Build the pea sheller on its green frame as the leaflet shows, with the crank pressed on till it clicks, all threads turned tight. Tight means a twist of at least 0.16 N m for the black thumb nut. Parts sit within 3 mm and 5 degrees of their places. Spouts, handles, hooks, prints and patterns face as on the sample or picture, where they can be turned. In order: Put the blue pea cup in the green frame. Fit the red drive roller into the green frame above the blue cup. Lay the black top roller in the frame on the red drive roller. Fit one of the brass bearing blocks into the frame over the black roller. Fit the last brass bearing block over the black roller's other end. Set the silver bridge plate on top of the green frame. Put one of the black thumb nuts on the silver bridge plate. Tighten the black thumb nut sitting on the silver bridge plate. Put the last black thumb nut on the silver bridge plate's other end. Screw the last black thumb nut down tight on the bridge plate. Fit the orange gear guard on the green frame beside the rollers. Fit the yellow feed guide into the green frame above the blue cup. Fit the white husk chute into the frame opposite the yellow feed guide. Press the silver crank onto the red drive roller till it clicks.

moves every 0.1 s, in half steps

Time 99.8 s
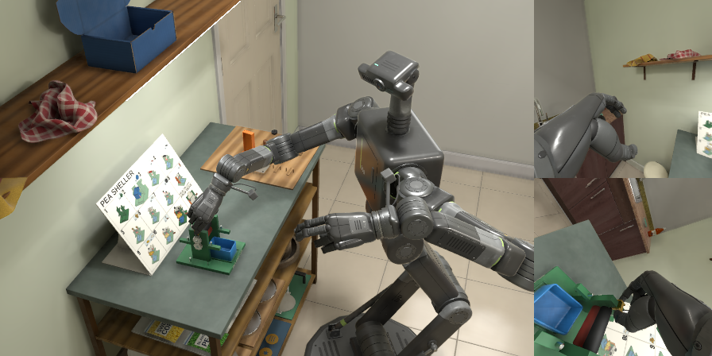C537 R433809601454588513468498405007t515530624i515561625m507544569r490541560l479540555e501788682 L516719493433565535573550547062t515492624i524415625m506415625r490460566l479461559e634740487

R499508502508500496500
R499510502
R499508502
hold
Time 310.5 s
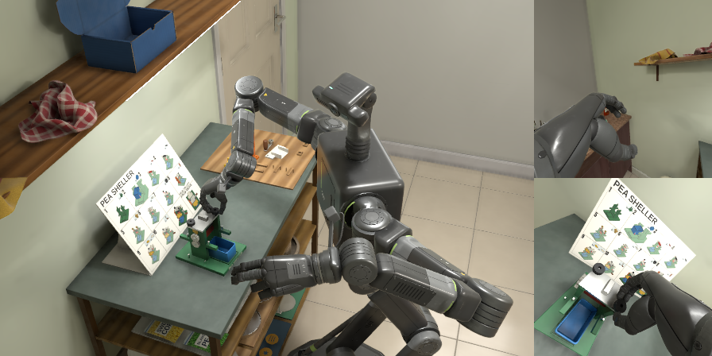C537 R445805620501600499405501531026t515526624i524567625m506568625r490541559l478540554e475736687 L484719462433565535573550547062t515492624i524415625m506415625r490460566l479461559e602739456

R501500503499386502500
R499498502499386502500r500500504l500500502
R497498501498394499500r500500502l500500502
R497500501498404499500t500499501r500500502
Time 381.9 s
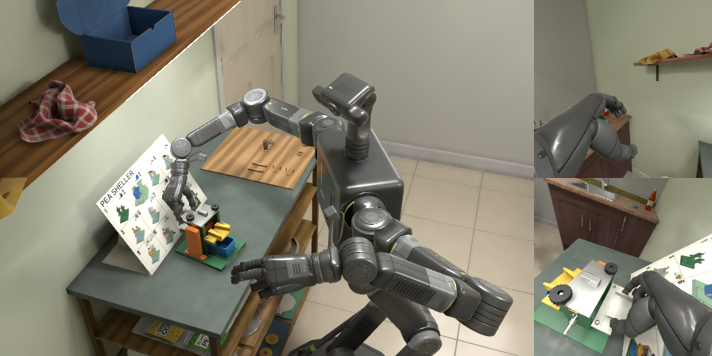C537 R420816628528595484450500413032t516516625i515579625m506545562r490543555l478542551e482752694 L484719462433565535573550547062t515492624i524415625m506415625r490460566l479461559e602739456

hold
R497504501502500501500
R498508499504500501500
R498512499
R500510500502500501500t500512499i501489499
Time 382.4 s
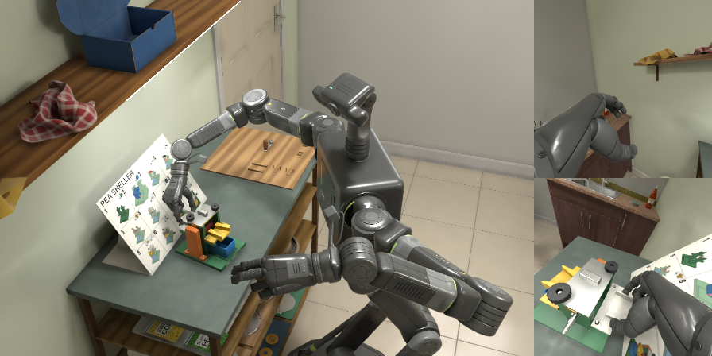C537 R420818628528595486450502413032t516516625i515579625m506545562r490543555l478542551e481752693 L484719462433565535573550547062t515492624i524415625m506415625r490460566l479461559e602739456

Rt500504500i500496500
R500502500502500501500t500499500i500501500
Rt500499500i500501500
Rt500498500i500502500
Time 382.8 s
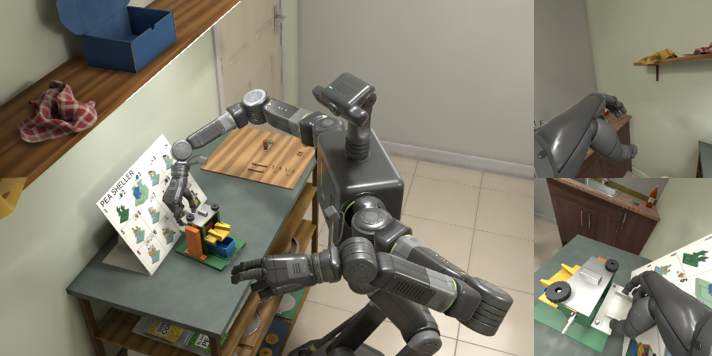C537 R420818628527595486450502413034t515514625i515580626m506545562r490543555l478542551e481752693 L484719462433565535573550547062t515492624i524415625m506415625r490460566l479461559e602739456

Rt500498500i500502500
R497500501t500495500i500505500m500500502r500499501l500499501
Ri500506500m500499506r500499502
Ri500505500m500498507r500498506l501498505
Ri500503500m500499507r500499504l501499504
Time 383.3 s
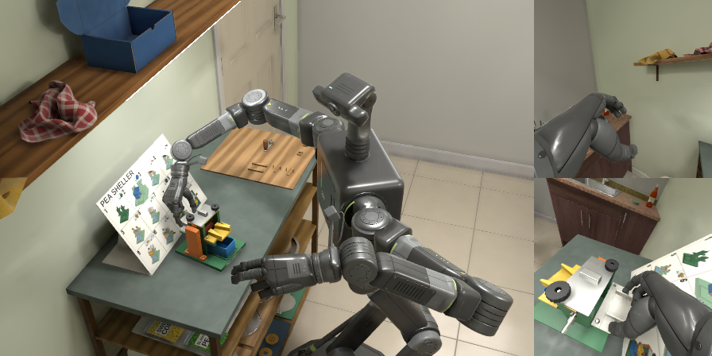C537 R420818628527595487450502413041t515509625i515586626m506544568r490542558l478540553e481752693 L484719462433565535573550547062t515492624i524415625m506415625r490460566l479461559e602739456

Rm500500506r500498506l501499506
Rr500499505
Rl500499503
Rm500500501r500500502
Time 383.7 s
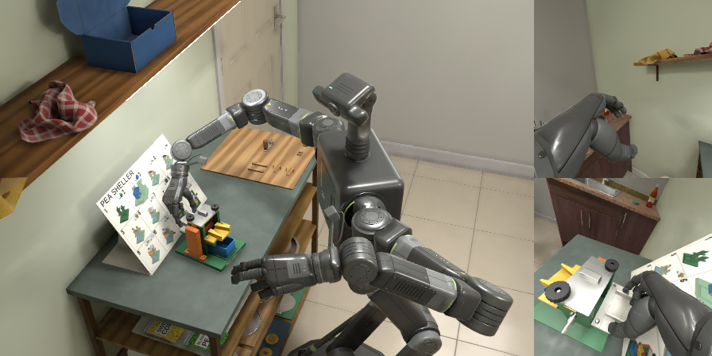C537 R420818628527595487450502413042t515508625i515587626m506543573r490540564l479539558e481752693 L484719462433565535573550547062t515492624i524415625m506415625r490460566l479461559e602739456

Ri500499500l500500501
Rr500500501
hold
Ri500499500
R499494502i500498500
R497484501
R495468503
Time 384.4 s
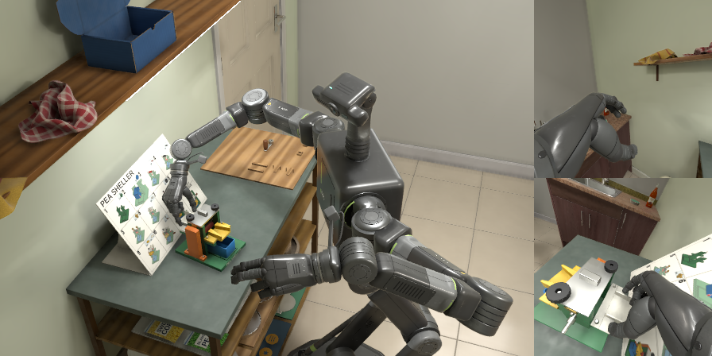C537 R420817628527595487450502413041t515508625i515585625m506543574r490540566l478539560e481752693 L483719462433565535573550547062t515492624i524415625m506415625r490460566l479461559e602739456

R495452503i500499500
R495450503
R496456501
R497474501
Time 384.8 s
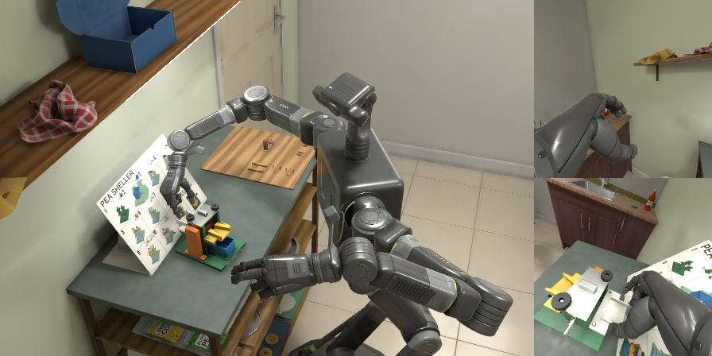C537 R419809629527595487450502413041t515508625i515585625m506543574r490540566l478539560e482749694 L484719462433565535573550547062t515492624i524415625m506415625r490460566l479461559e602739456

R497486501
hold
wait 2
Rt500498500i501503500m500500504
Rt500492501i503510501m499505523
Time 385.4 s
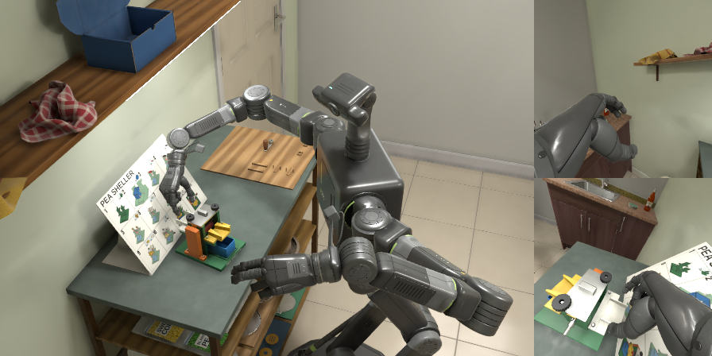C537 R419807629527595487450502413041t515508625i515585625m506543574r490540566l478539560e482748694 L484719462433565535573550547062t515492624i524415625m506415625r490460566l479461559e602739456

Rt500485500i506517500m499529544
Rt500483498i506516498m500554543
Ri506510498m501551525
Rt500494498m501536506
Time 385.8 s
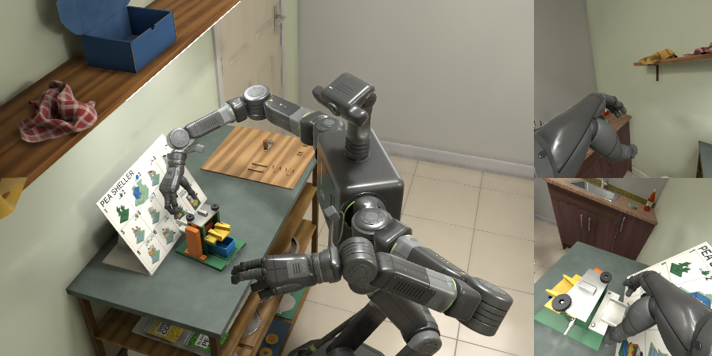C537 R419807629527595487450502413091t515490624i522603625m505590625r490540566l478539560e482748694 L484719462433565535573550547062t515492624i524415625m506415625r490460566l479461559e602739456

Rm501516500
hold
hold
hold
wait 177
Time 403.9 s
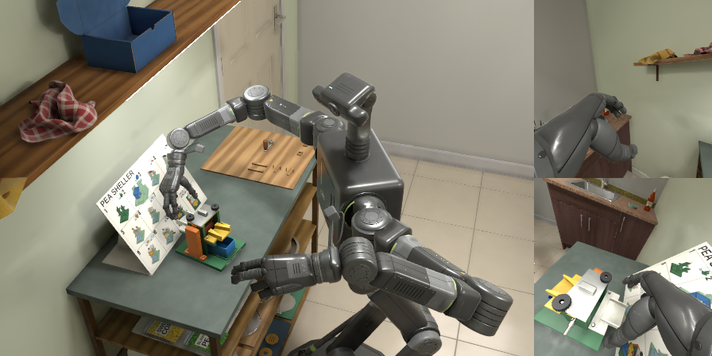C537 R419807629527595487450502413096t515488623i524606624m506606625r490540566l478539560e482748694 L484719462433565535573550547062t515492624i524415625m506415625r490460566l479461559e602739456

R501488504t500508502i500497501m500497500e503488503
R506474508t500514501i500492501m500491500
R516452516t500516501i500489501m500487500
R528438522t500512500i500488500m500487500
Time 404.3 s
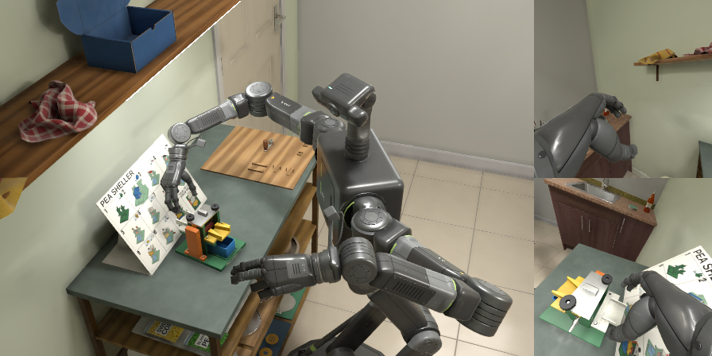C537 R421801631527595487450502413078t515503624i524595626m506595625r490540566l478539560e483746696 L483719462433565535573550547062t515492624i524415625m506415625r490460566l479461559e602739456

R540422532500502500500t500512500i500489500m500487500
R550414540500504500500t500513500i500489500m500488500
R552412553499512497500t500512500i500489500m500488500
R548416565499522497500t500510500i500489500m500488500
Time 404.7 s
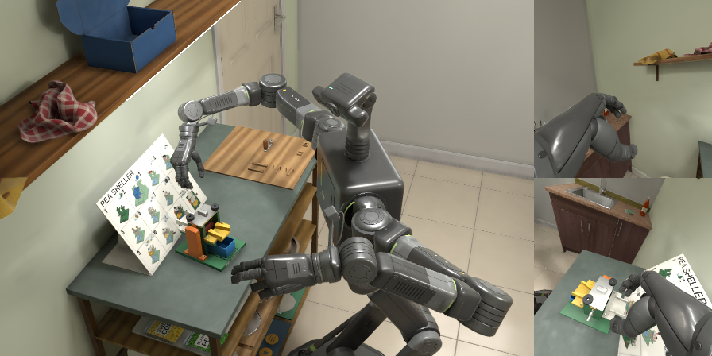C537 R431785639527595485446502416048t515517624i524581626m506580625r490540566l478539560e494742703 L484719462433565535573550547062t515492624i524415625m506415625r490460566l479461559e602739456

R542432582501532498500t500502500i500489500m500494500
R536446594500540500500t500502500i500495500m500495500
R534464604500542500500m500498500
R536476607499542497500t501515497i499493498m500492498r500500498l501500498
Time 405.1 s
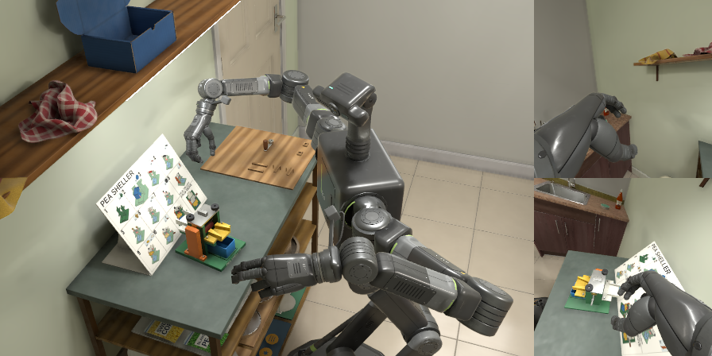C537 R437775655522595479428502431039t515520624i524574626m506574625r490540566l478539560e512744712 L484719462433565535573550547062t515492624i524415625m506415625r490460566l479461559e602739456

R539486610499540497500t500501500i500498500m500499500r500501500l501500500
R543494611501538498500t500510498i499493499m500495499r500500499l500500499e592530514
R544500608500536500500t499494501i500503501m500503501r500500501l500500501e590534509
R546506606500536500500m500502501e583536505
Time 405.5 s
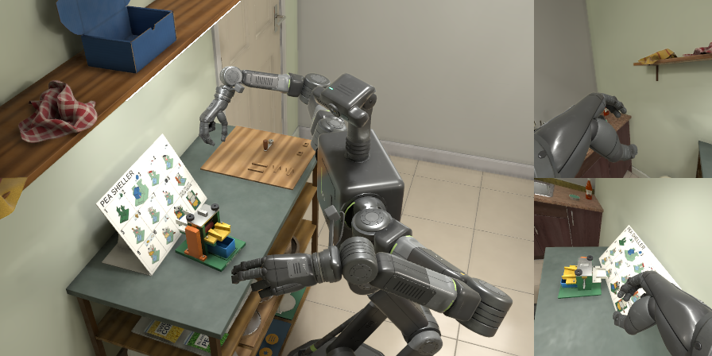C537 R446774677516595473412502453026t515528623i523569625m506569624r490540565l479539559e531749715 L484719462433565535573550547062t515492624i524415625m506415625r490460566l479461559e601739456

R547506605500536500500e580532500
R549512605501536498500e575530496
R549512605501536498500e572526493
R547518605501536498500e569524489
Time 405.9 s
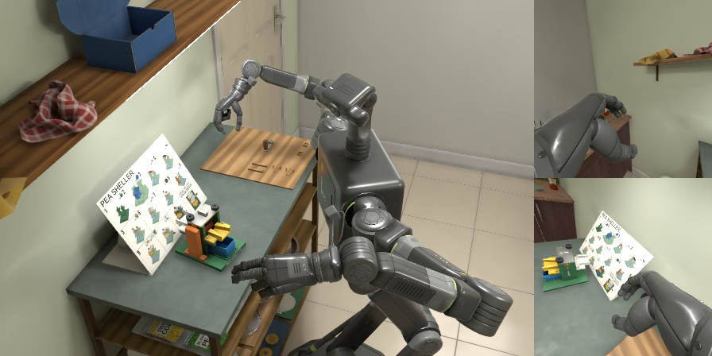C537 R456776697509595470403502476036t515522624i523573626m506572625r490540566l479539559e546755715 L484719462433565535573550547062t515492624i524415625m506415625r490460566l479461559e601739456

R545518604500538500500e563520488
R548522603500538500500e559518486
R548524603500538500500e556516485
R548528603502536501500e549514485
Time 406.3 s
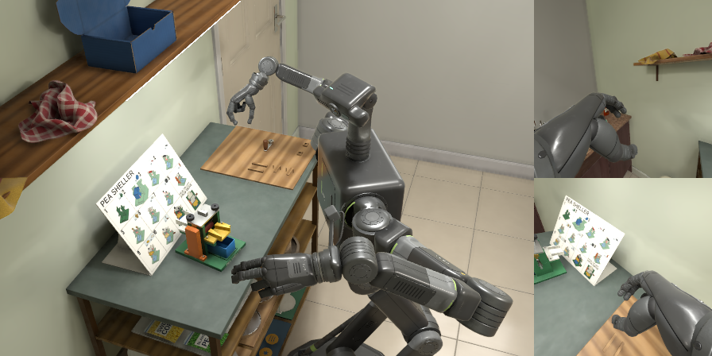C537 R465780718501595468400502501036t515522624i523573626m506572625r490540566l479539559e558759712 L484719462433565535573550547062t515492624i524415625m506415625r490460566l479461559e601739456

R548530601502536501500e543514485
R549534599501538498500e539512486
R547538598500540500500e534512486
R548540596500540500500e530512487
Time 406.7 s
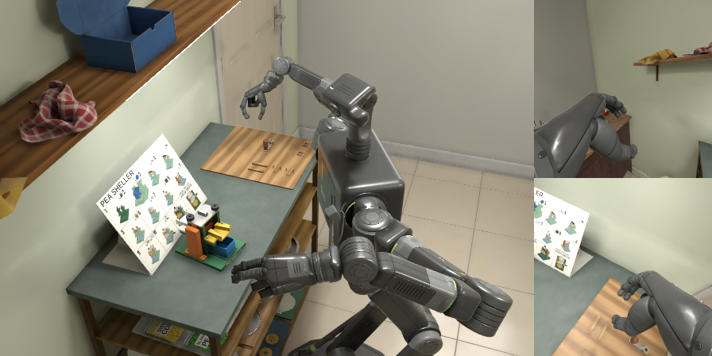C537 R476788740491595469405501530036t515522624i523573626m506572625r490540566l479539559e565761709 L484719462433565535573550547062t515492624i524415625m506415625r490460566l479461559e601739456

R546544594502540501500
R545548593500542500500
R541554590500544500500
R542562588500548500500
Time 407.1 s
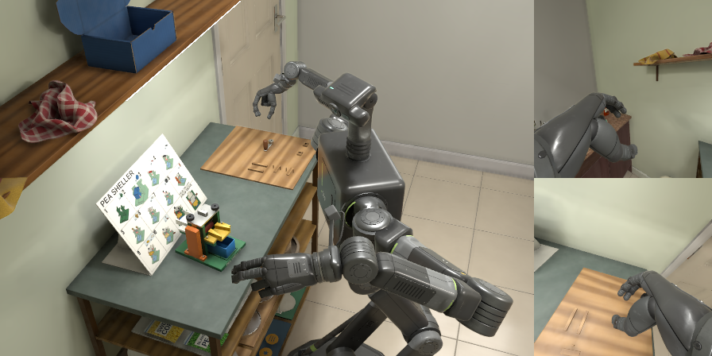C537 R485798759483594472417501556036t515522624i523573626m506572625r490540566l479539559e569763707 L484719462433565535573550547062t515492624i524415625m506415625r490460566l479461559e601739456

R538568582502550501500
R534574575502550501500
R526584560502542501500
R517590544502530501500e494532494
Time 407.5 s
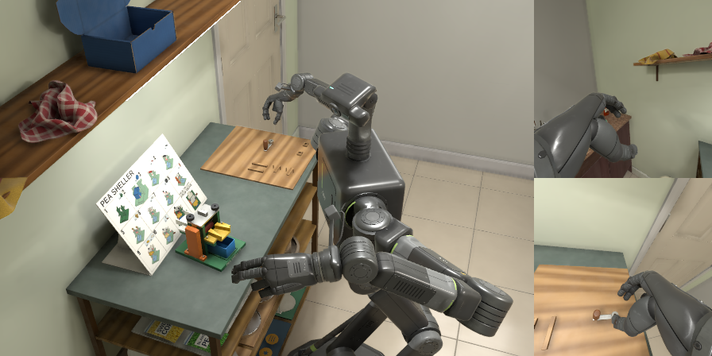C537 R492814773474594479438501578036t515522624i523573626m506572625r490540566l479539559e570767706 L484719462433565535573550547062t515492624i524415625m506415625r490460566l479461559e601739456

R507586528e485538495
R501572515503506499500e482534498
R498552506
R497532501
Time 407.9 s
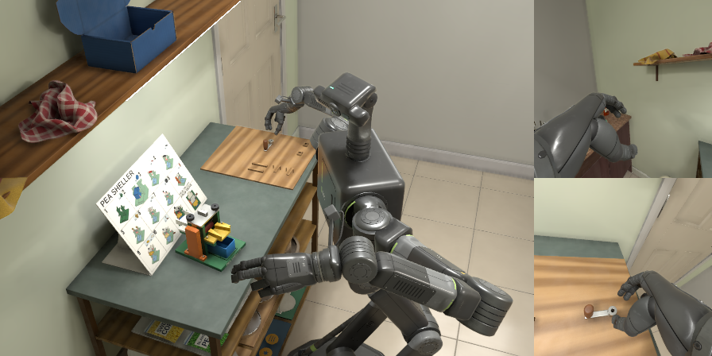C537 R492827776474595481442500581036t515522624i523573626m506572625r490540566l479539559e567773705 L484719463433565535573550547062t515492624i524415625m506415625r490460566l479461559e601739456

R498514499500500500500
hold
hold
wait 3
R497496497
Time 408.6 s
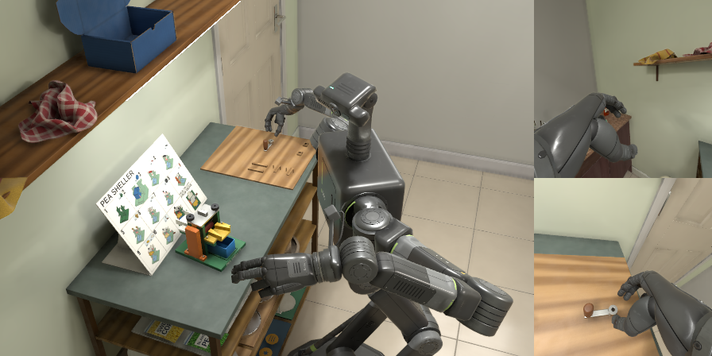C537 R492829776474594480442501581036t515522624i523573626m506572625r490540566l479539559e566774705 L484719462433565535573550547062t515492624i524415625m506415625r490460566l479461559e601739456

hold
hold
R499498497
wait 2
R494510498
R492522497499500502500
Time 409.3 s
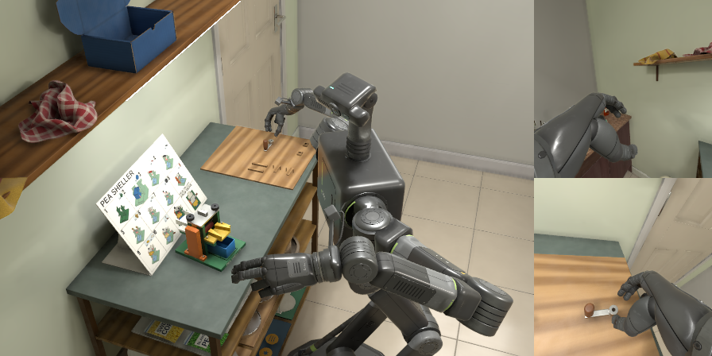C537 R492829776474594480442501581036t515522624i523573626m506572625r490540566l479539559e566774705 L484719462433565535573550547062t515492624i524415625m506415625r490460566l479461559e601739456

R491534497
R494538498
R494534498
R495528496t500502500i500497500m500498500
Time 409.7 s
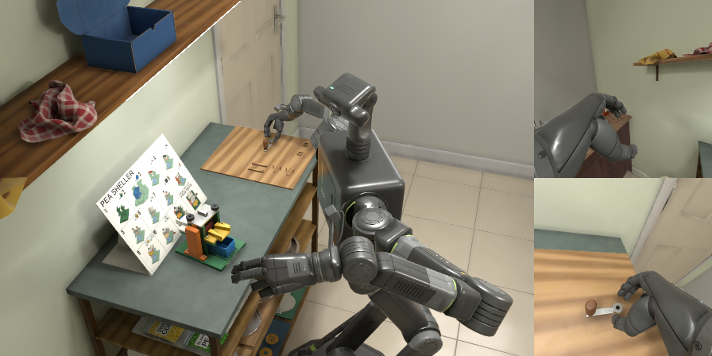C537 R491836776473594480442500581036t515522624i523573626m506572625r490540566l479539559e564778705 L484719462433565535573550547062t515492624i524415625m506415625r490460566l479461559e601739456

R497520497t501506499i500497499m500497499
R497514497t500502500i500498500m500498500
R499508497t500506499i500497499m500497499r500500499
R499502497500498500500t500498500i501500500m500500501r499500500
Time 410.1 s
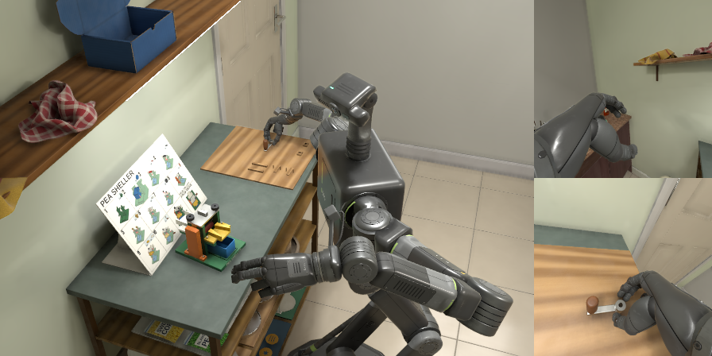C537 R490840775473594480442500581029t515526624i523569625m506569625r490540566l479539559e563779704 L484719462433565535573550547062t515492624i524415625m506415625r490460566l479461559e601739456

Rr500500501
Rt500499501i500499501m500498501
Rt500503501i500496500m500495500
Ri500495500
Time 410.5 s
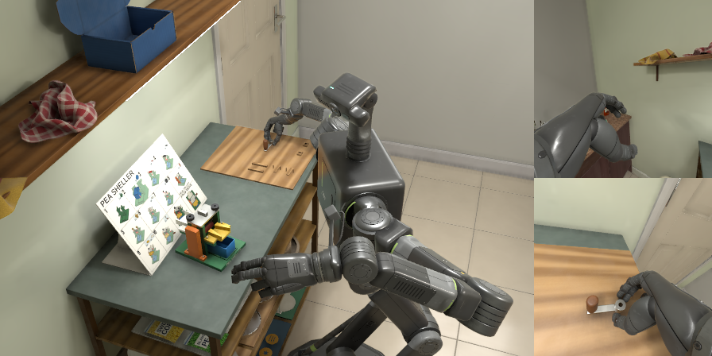C537 R491839775473594480441500581029t515525624i524569626m506568626r490540567l479539560e563779704 L484719462433565535573550547062t515492624i524415625m506415625r490460566l479461559e601739456

Rt500505500i500495500m500494500r500500499
Rt500505500i500495500m500495500
Rt500505500i500495500m500495500
Rt500502500i500495500m500494500
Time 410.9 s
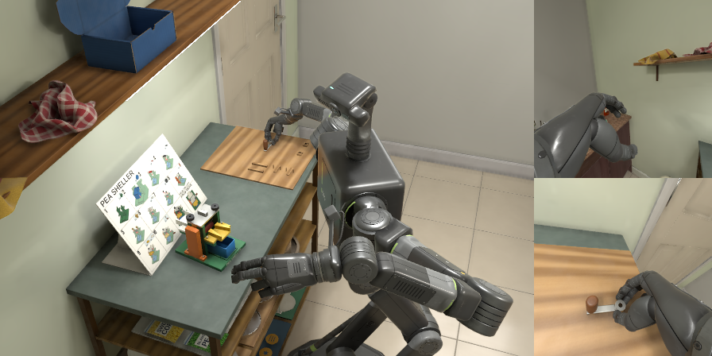C537 R490840775473594480441500581017t515530625i524562625m506562626r490540566l479539560e563779704 L484719462433565535573550547062t515492624i524415625m506415625r490460566l479461559e601739456

Rt500504499i499498499m500498499
R498500499t501513496i499495498m499495497r500500498l500500498
Rt502521493i498493497m499493496r500500497
Rt502522492i498491497m499491496r500500497l501500497
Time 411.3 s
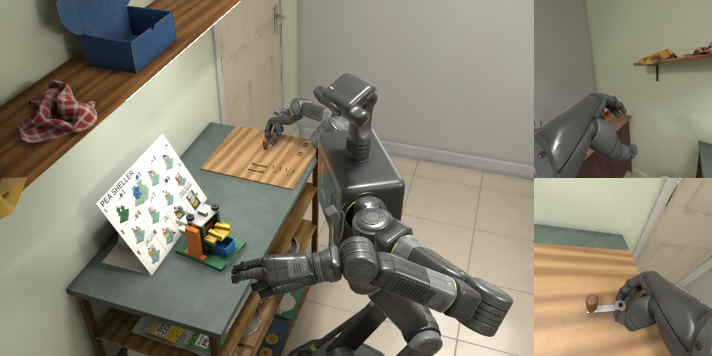C537 R490840775473594480441500581014t516532624i524561625m506560625r490540564l479539558e563779704 L484719462433565535573550547062t515492624i524415625m506415625r490460566l479461559e601739456

Ri498490497m500490496r500500497
Rr500500497l501501498
Rt501520493r500500497l500500498
Ri498489496r500500497l500500498
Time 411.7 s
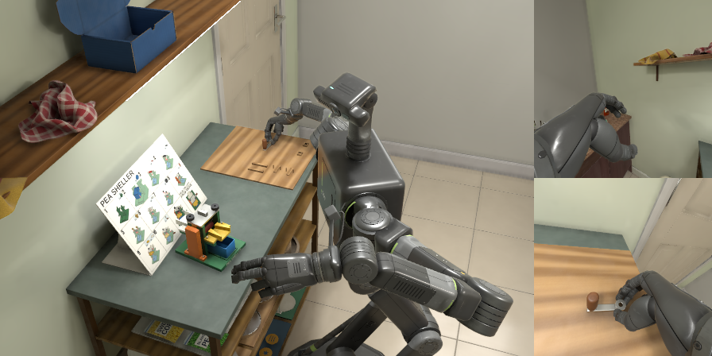C537 R491840775473594480441500581013t516533624i524561625m506560625r490540561l479540555e563779704 L484719462433565535573550547062t515492624i524415625m506415625r490460566l479461559e601739456

hold
Rr500501497l500501498 Lt505497501i500496500m500499500
Lt529483499i501484498m500488501r500501505l500500501
Lt551458487i502460487m500464498r498491535l499500516
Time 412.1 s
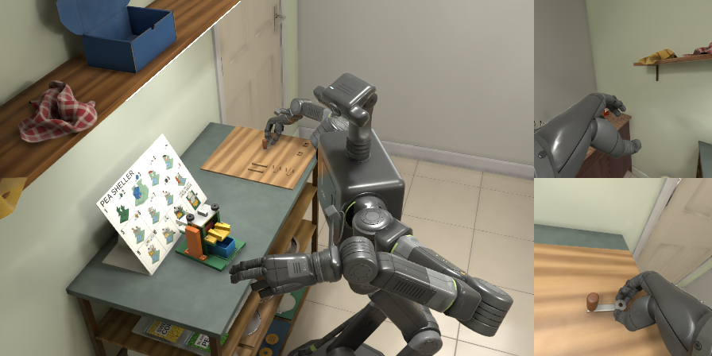C537 R490840775473594480441500581013t516532624i524560625m506560625r491541557l479540553e563779704 L484719462433565535573550547062t534482625i525404624m506407626r490461570l478461561e601739456

Rr499501499l500501498 Lt549437469i502452477m499445486r494448554l492479540
Lt520429456i502462476m498452481r493405531l483435536
Lt491443461m498473484r495412499l481421509
Rr500502499 Lt483468477i500493493m499490491l487441485
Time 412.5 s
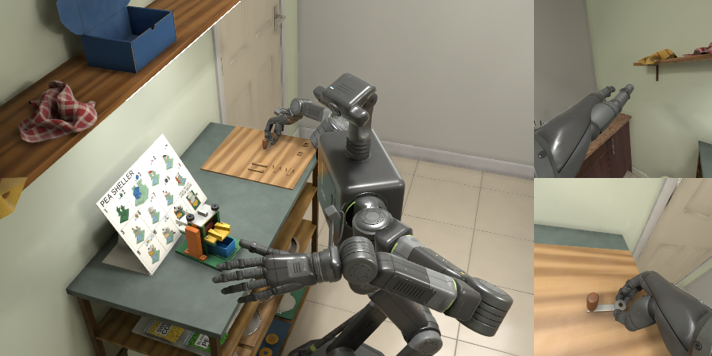C537 R490840775473594480441500581013t516532624i524560625m506560625r490542557l478541551e563779704 L484719462433565535573550547033t566404578i527359599m504353608r483368609l461391597e601739456

Lt490489492i498502502m500498497r500486490l497478485
Lt497506505i493523519m499520512r500506504
Lt494521513i490555529m499567517r502544517l501516510
Lt484534513i492575522m501596485r505586497l510558512
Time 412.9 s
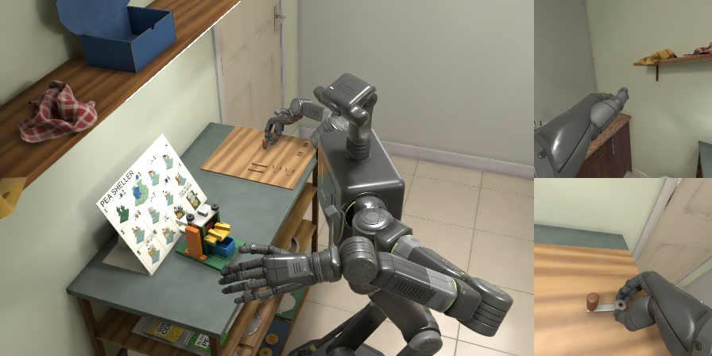C537 R490840775473594480441500581013t516532624i524560625m506560625r490543556l478541551e563779704 L484719462433565535573550547000t555411585i517396624m503399625r484392619l460391596e601739456

Lt472542503i498568507m503578457r506583459l517577483
Lt472536494i502542497m502536457r505548447l514558460
Lt480524493i501518496l510522462
Lt491511497i500506498m500502493l503502483
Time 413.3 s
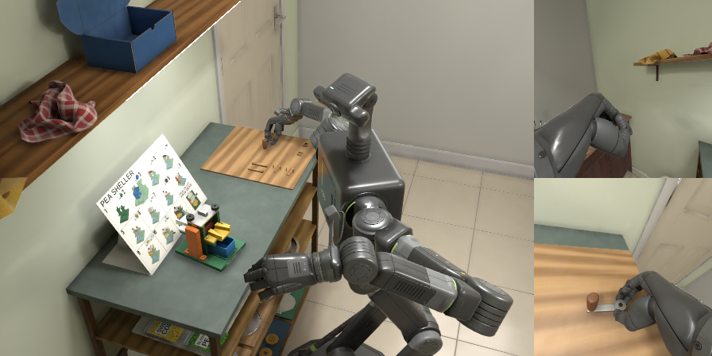C537 R490840775473594480441500581013t516532624i524560625m506560625r490543556l478541551e563779704 L484719462433565535573550547000t528452585i517450625m506456579r490460569l477461564e601739456

Lt495503497m500500495r500500497l501500495
Lt498501498e499512497
Le494518494
Rt500520493 Lt499500498e492526491
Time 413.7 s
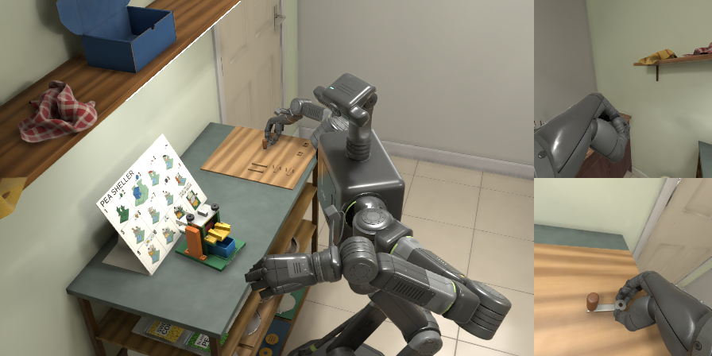C537 R491840775473594480441500581013t516532624i524560625m506560625r490543556l478541551e563779704 L484719462433565535573550547000t523457582i518454624m506456575r490460566l478461559e600741455

Lt499499498e491526490
R498490499 L497492501t499499498
R497476497 L499480504
R496454488 L488474523500502500500t499499499i500498501
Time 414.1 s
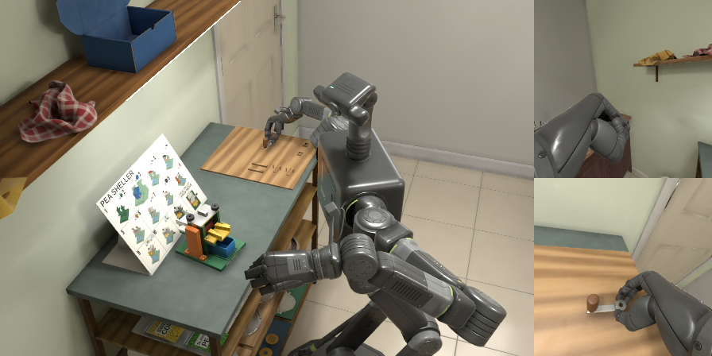C537 R490837775473594480441500581013t515532624i524560625m506560625r490543556l478541551e563778705 L484717463433565535573550547000t522457581i518454624m506456574r490460566l478461559e598743453

R496438475 L472472545500506500500
R495434446 L454482569500514500500
R491440415 L442494584501522503500
R487452394e570478473 L437506593501526503500
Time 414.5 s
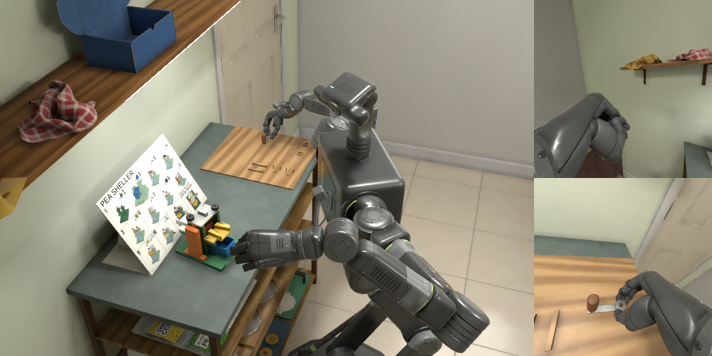C537 R489825763473594480441500581013t515532624i524560625m506561625r490543556l478541551e573772703 L475714478436565542577550539000t521456580i518452625m506456574r490460566l478461559e587741448

R485462387e561488470 L437512593501526503500
R483472382e553482474 L438516595501526503500
R481476382500498500500e542450487 L440518598501524504500
R478482383505486497500e530434498 L440524598501522503500
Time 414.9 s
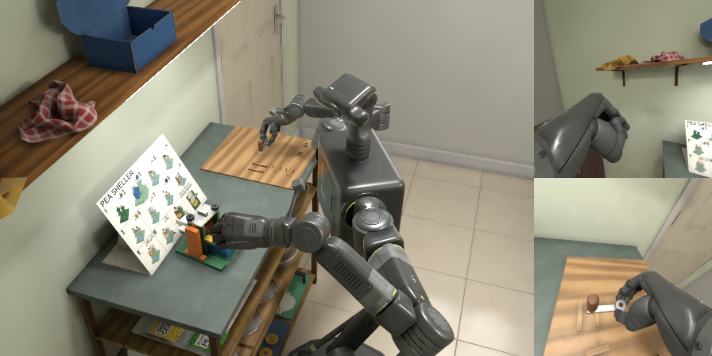C537 R487821744473594481441500581013t515533624i524560625m506561625r490543556l478541551e584767698 L465717495443564551581551527000t521456580i518452625m506456574r490460566l478461559e568743443

R476484389511472493500e515426507 L441526598501522503500
R477488399517458493500e506436508 L442532597501522503500
R480492415522450492500 L446534598501520503500
R483494427523448495500 L448536597501520503500
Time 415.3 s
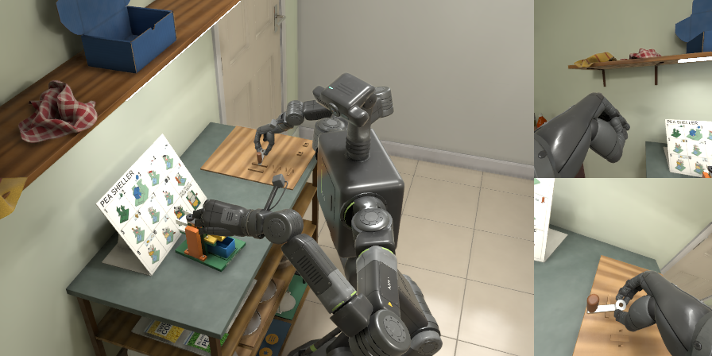C537 R483818723483598487420494560013t515533624i524560625m506561625r490543556l478541551e585754700 L454723517451563560584553514000t521456580i518452625m506456574r490460566l478461559e547746442

R483494431525448496500 L450536597501520503500
R483494431524448498500 L450540597501520503500
R483496431525448500500 L453542596501518503500
R483496433524450504500e492482506 L454546594502518501500
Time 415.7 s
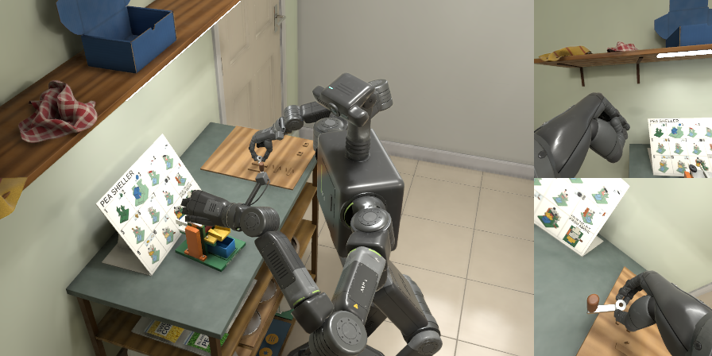C537 R480818711487599498406488531013t515533624i524560625m506560625r490543556l478541551e584749701 L446730535457562566584554504000t521456580i518452625m506456574r490460566l478461559e527752447

R483498433523450506500e492488506 L456548593502520501500
R483498433523448508500 L460552594501520503500
R484498434524448510500 L462554595501520503500
R484498435523448512500 L464558593501520503500
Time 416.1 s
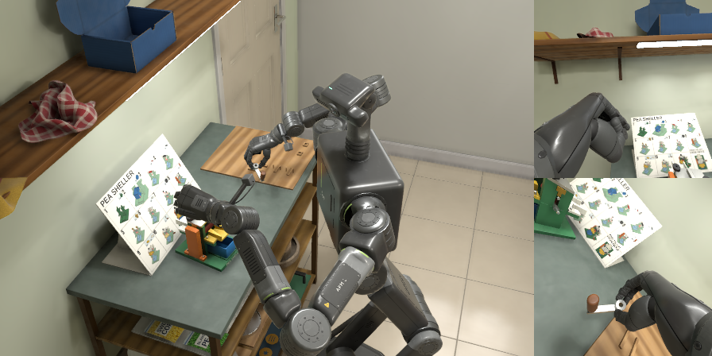C537 R477817699481598509402481494013t515533624i524560625m506560625r490543556l478541551e581746703 L439740554466561572583555493000t521456580i518452625m506456574r490460566l478461559e510759456

R483500437521450513500 L467560590502520501500
R482500439518448515500t502519493m499489495 L471564592502520501500
R484500440518448517500 L472566590502522501500
R484502442517448518500 L475570587503522503500
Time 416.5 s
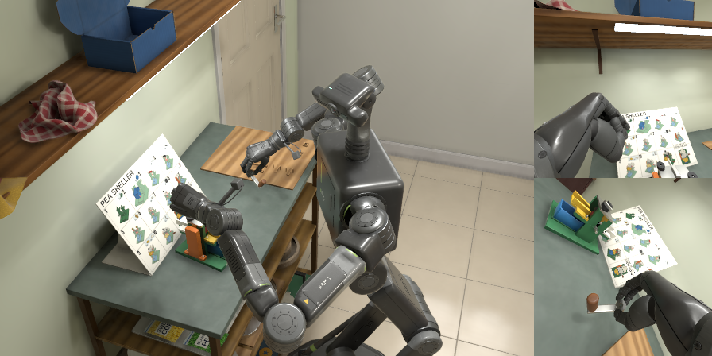C537 R473818686465593513415474454013t515532624i524560625m506560625r490543556l478541551e575739706 L433754575478560577581555480000t521456580i518452625m506456574r490460566l478461559e499767467

R483502444514448520500 L480574584503522503500
R482502446514448522500 L485578583503522503500
R483502450511450523500 L488580578502524501500
R482504452509450524500e426482519 L492586575502524501500
